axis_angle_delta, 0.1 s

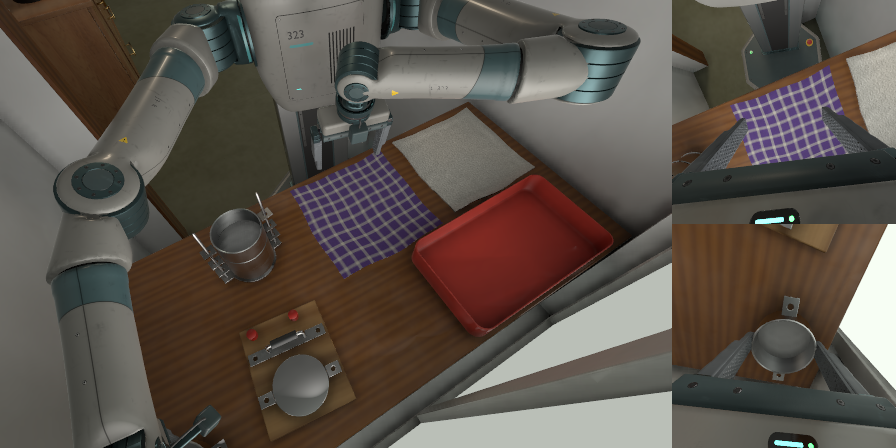R 816 -450 839, 5 -17 -98, 95 31 0, 101. L 319 -6 931, -23 0 -97, 0 100 0, 128. Base. Camera 837 -172 1527, -50 12 -86, 29 96 -3

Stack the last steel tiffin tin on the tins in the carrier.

right position: -0.2 0.1 2.8; gripper: 9.1
left position: 0.0 0.0 0.0; rotation: -1.00 -0.03 0.02 0.1
